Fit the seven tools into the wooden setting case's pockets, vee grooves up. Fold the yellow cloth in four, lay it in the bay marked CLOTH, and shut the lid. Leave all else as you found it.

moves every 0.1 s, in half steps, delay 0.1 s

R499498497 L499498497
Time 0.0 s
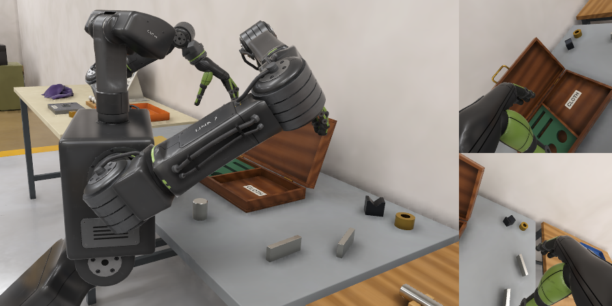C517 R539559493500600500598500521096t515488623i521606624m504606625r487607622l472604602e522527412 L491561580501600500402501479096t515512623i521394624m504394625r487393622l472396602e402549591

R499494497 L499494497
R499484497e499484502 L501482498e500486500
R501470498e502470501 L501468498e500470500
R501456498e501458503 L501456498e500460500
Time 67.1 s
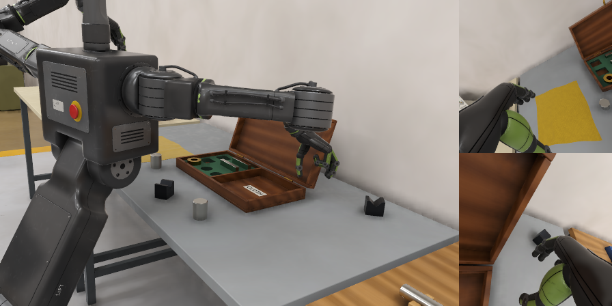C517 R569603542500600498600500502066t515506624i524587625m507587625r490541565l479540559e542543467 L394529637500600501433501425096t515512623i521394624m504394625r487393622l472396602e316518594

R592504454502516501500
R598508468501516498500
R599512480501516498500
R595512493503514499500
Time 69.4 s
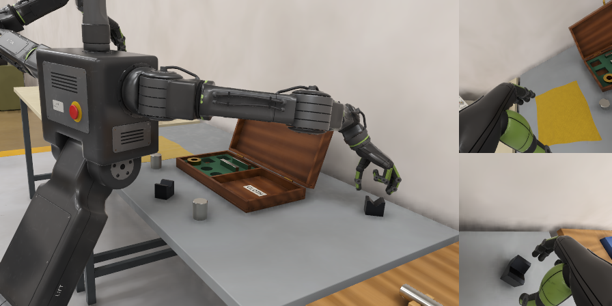C517 R606610538500600500598500482066t515506624i524587625m507587625r490541565l479540559e543546478 L394530637500600501433501425096t515512623i521394624m504394625r487393622l472396602e316518594

R509532513
R501530503
R499524497
R499516497
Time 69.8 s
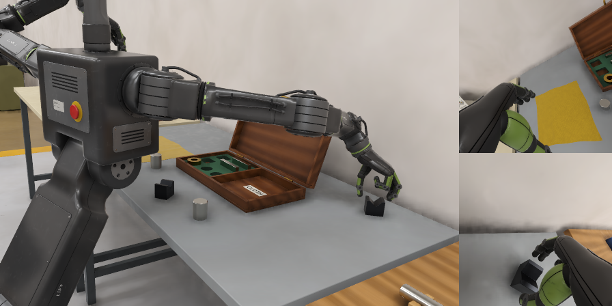C517 R609617541499600500598501481066t515506624i524587625m507587625r490541565l479540559e543550484 L395530637500600501433500425096t515512623i521394624m504394625r487393622l472396602e316518594

hold
hold
hold
Rt500506500i500495500m500495500
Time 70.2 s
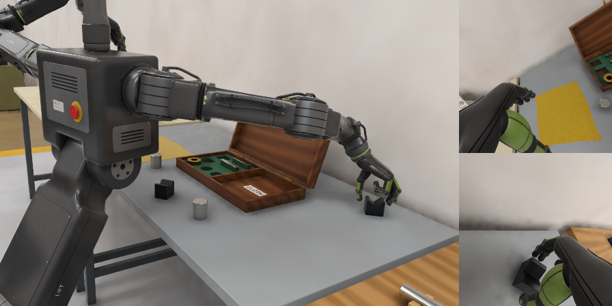C517 R609619541500600500598500481066t515506624i524587625m507587625r490541565l479540559e543551484 L395530637500600501433501425096t515512623i521394624m504394625r487393622l472396602e316518594

hold
Rt500506500i500495500m500495500
Rt500505500i500495500m500495500
Rt500505500i500495500m500495500
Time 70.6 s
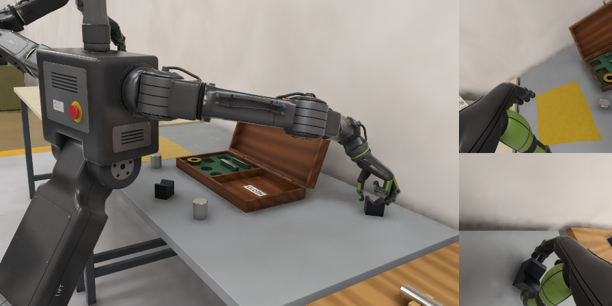C517 R609619541500600500598500481054t515512624i524581625m507582625r490541565l479540559e543551484 L394530637500600501433501425096t515512623i521394624m504394625r487393622l472396602e316518594

Ri500495500m500495500
Rt500504500i500499500m500501500
Rt500504500i500501500
Rt500499500i500499500m500499500
Rt501514498i499490499m499491499r500500499l500500499
Rt503530492i498481497m499483496r500500497l500500497
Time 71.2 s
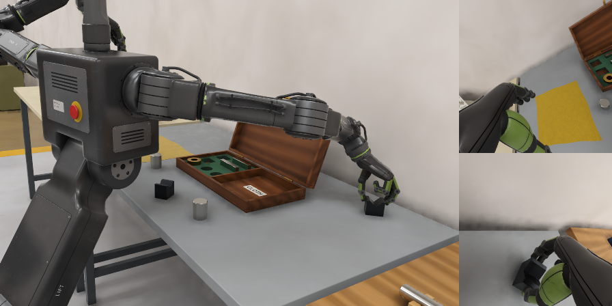C517 R609619541500600500598500481048t515517624i524580626m507581625r490541565l479540559e543551484 L395530637500600501433501425096t515512623i521394624m504394625r487393622l472396602e316518594

Rt504542485i498477495m499478493
Rr500500497
Rt504542484i498477494m500478493r500500497l501501498
Rl501501498
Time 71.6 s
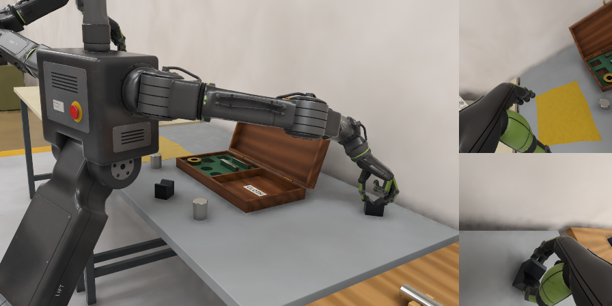C517 R609619541500600500598500481043t515519624i523577625m506577625r490541562l479540556e543551484 L395530637500600501433501425096t515512623i521394624m504394625r487393622l472396602e316518594

Rm499478493r500500497l501501498
Rl500500498
Rr500501497l500500498
hold
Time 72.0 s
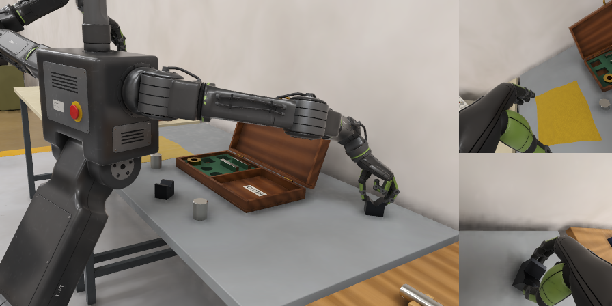C517 R609619541500600500598500481043t515519624i523577625m506578625r490541559l479541553e543551484 L395530637500600501433501425096t515512623i521394624m504394625r487393622l472396602e316518594

Rr500501498l500501498
hold
hold
R496478498i499476494r499501499
R494454499
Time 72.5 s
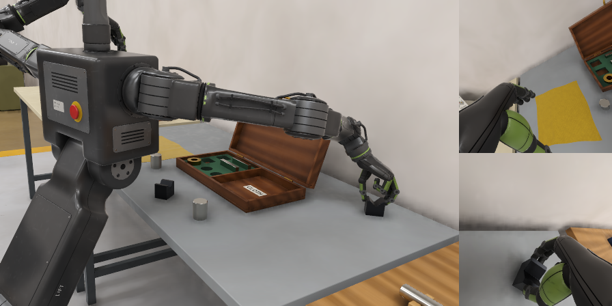C517 R609619541499600500598501481043t515519624i523577625m506578625r490542557l478541551e543550484 L395530637500600501433500425096t515512623i521394624m504394625r487393622l472396602e316518594

R484426496501494498500
R465410489501486498500e503458450
R444416481500476500500
R428434478500468500500
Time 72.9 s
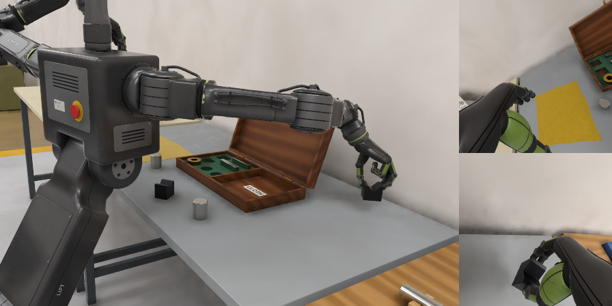C517 R604605540500600500599500488043t515519624i524577625m506578625r490542556l478542551e543545477 L395529637500600501433500425096t515512623i521394624m504394625r487393622l472396602e316518594

R420450476500464500500
R417452479499462502500
R417458488499462502500
R419462496499462502500
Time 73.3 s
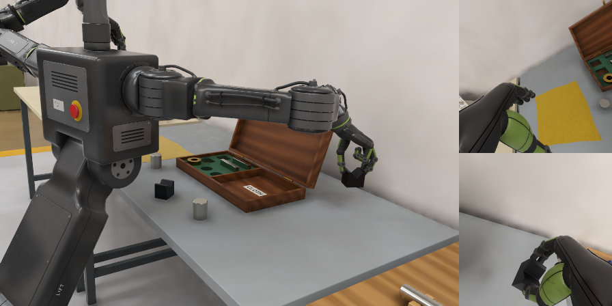C517 R584594535501600500598500519043t515519624i524577625m506578625r490542556l478542551e539541457 L395529637500600501433501425096t515512623i521394624m504394625r487393622l472396602e316518594

R422468508500462500500
R425474521502462501500
R428482533501462503500
R432486542499462502500
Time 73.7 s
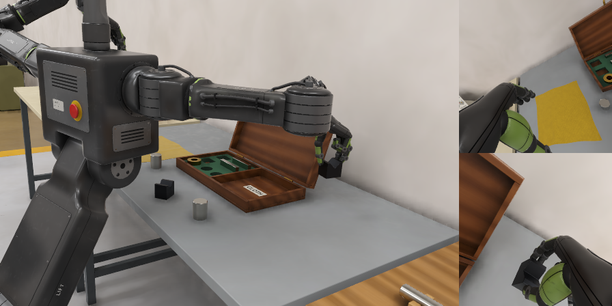C517 R568590540500600500589500546043t514519624i524577625m506578625r490542556l478542551e537540452 L395529637500600501433501425096t515512623i521394624m504394625r487393622l472396602e316518594

R437492556500462500500e508492529
R438498567500462500500e514492543
R440502575500464500500e516494553
R442504576500464500500
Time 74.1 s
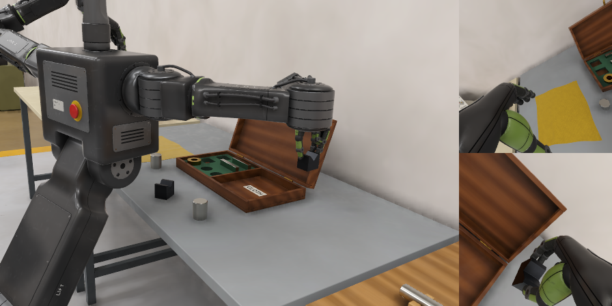C517 R557590552501600499575500566043t515519624i524577625m506578625r490542556l478542551e539539457 L395529637500600501433501425096t515512623i521394624m504394625r487393622l472396602e316518594

R442504576502462501500
R442504576502462501500
R442504576500464500500
R442504576500464500500e506498570
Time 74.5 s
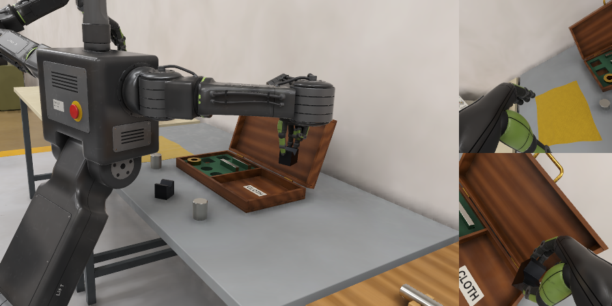C517 R544592571500600499551500586043t515519624i524577625m506578625r490542556l478542551e543540475 L395530637500600501433501425096t515512623i521394624m504394625r487393622l472396602e316518594

R442504576502462501500e502498572
R442504576503462499500e498504577
R442504576503464499500e493504577
R442504576500464500500e489504580
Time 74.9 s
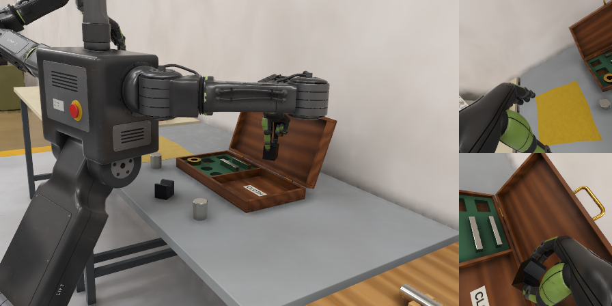C517 R532595589501600500525500597043t515519624i524577625m506578625r490542556l478542551e543540491 L394530637500600501433501425096t515512623i521394624m504394625r487393622l472396602e316518594

R443502574500464500500e486506578
R443504574502462501500e481508580
R443504574502462501500e474512583
R443502574503464499500e469514585
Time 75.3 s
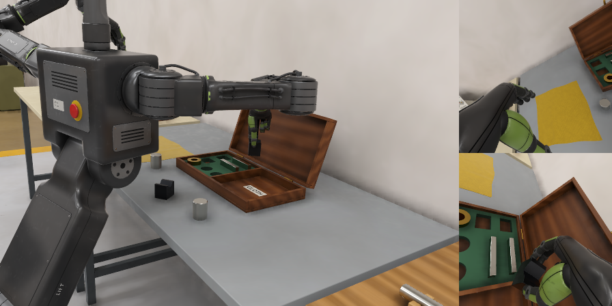C517 R521597604500600499500501600043t515519624i524577625m506578625r490542556l478542551e540542504 L394530637500600501433501425096t515512623i521394624m504394625r487393622l472396602e316518594

R443502574503464499500e462516586
R443504574500462500500e454518584
R445502575502462501500e445518589
R446506573503462499500
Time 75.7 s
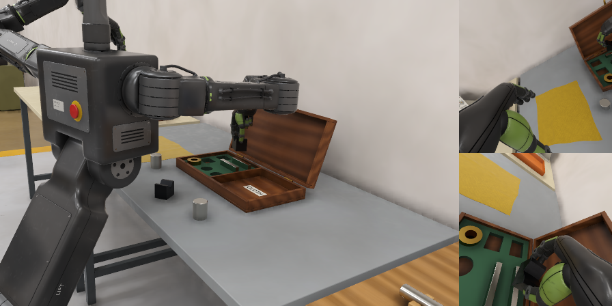C517 R509599622500600499472501596043t515519624i524577625m506578625r490542556l478542551e533545523 L394530637500600501433500425096t515512623i521394624m504394625r487393622l472396602e316518594

R446504573503464499500
R447508567501466498500
R463528544501476498500
R482548518503488499500
